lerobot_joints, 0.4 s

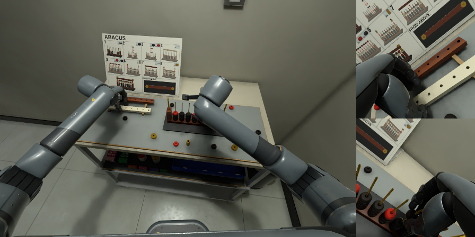R joints 26 32 -40 114 10 -90 60, 570 -121 136, 1 0 -100, 99 -15 1, 18, tips 16 26 124, 25 61 125, 6 60 125, -13 41 61. L joints 28 40 -29 88 35 -59 23, 669 264 64, 0 0 -100, -99 16 0, 37, tips 16 -19 123, 26 -72 124, 6 -74 124, -13 -40 67. Torso joints 686. Camera 125 -2 633, 62 -2 -79, -3 -100 0
{"right_j1.pos": 26.2, "right_j2.pos": 32.3, "right_j3.pos": -39.9, "right_j4.pos": 113.9, "right_j5.pos": 10.0, "right_j6.pos": -89.9, "right_j7.pos": 60.0, "right_grip.pos": 18, "right_thumb_x.pos": 15.8, "right_thumb_y.pos": 26.2, "right_thumb_z.pos": 123.9, "right_index_x.pos": 24.7, "right_index_y.pos": 60.5, "right_index_z.pos": 124.6, "right_middle_x.pos": 5.6, "right_middle_y.pos": 59.9, "right_middle_z.pos": 125.1, "right_ring_x.pos": -13.3, "right_ring_y.pos": 41.0, "right_ring_z.pos": 60.6, "left_j1.pos": 27.7, "left_j2.pos": 40.3, "left_j3.pos": -29.4, "left_j4.pos": 87.5, "left_j5.pos": 34.5, "left_j6.pos": -58.7, "left_j7.pos": 22.8, "left_grip.pos": 38, "left_thumb_x.pos": 16.4, "left_thumb_y.pos": -19.5, "left_thumb_z.pos": 123.1, "left_index_x.pos": 25.8, "left_index_y.pos": -72.1, "left_index_z.pos": 124.2, "left_middle_x.pos": 5.6, "left_middle_y.pos": -73.5, "left_middle_z.pos": 124.3, "left_ring_x.pos": -13.1, "left_ring_y.pos": -40.1, "left_ring_z.pos": 66.5, "t1.pos": 685.7}

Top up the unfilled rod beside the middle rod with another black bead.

{"right_j1.pos": 25.8, "right_j2.pos": 35.1, "right_j3.pos": -34.5, "right_j4.pos": 119.0, "right_j5.pos": 14.7, "right_j6.pos": -93.5, "right_j7.pos": 56.3, "right_grip.pos": 27, "right_thumb_x.pos": 16.4, "right_thumb_y.pos": 21.3, "right_thumb_z.pos": 123.9, "right_index_x.pos": 25.3, "right_index_y.pos": 67.1, "right_index_z.pos": 124.6, "right_middle_x.pos": 5.6, "right_middle_y.pos": 67.2, "right_middle_z.pos": 125.0, "right_ring_x.pos": -13.3, "right_ring_y.pos": 41.0, "right_ring_z.pos": 61.6, "left_j1.pos": 27.0, "left_j2.pos": 38.9, "left_j3.pos": -30.4, "left_j4.pos": 84.9, "left_j5.pos": 33.5, "left_j6.pos": -55.7, "left_j7.pos": 22.1, "left_grip.pos": 27, "left_thumb_x.pos": 16.4, "left_thumb_y.pos": -24.4, "left_thumb_z.pos": 123.6, "left_index_x.pos": 25.6, "left_index_y.pos": -67.0, "left_index_z.pos": 124.7, "left_middle_x.pos": 5.6, "left_middle_y.pos": -65.7, "left_middle_z.pos": 124.7, "left_ring_x.pos": -13.2, "left_ring_y.pos": -40.1, "left_ring_z.pos": 66.4, "t1.pos": 685.7}
